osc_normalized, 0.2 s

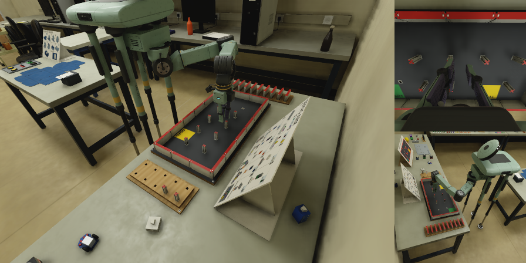R 653 -83 860, 0 1 -100, 0 -100 -1, 25. Base. Camera 1001 -729 1382, -48 60 -64, 82 57 -7

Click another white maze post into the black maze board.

[-0.009, -0.359, -0.003, 0.000, 0.000, 0.000, 0.58, 0.000, 0.000, 0.000]
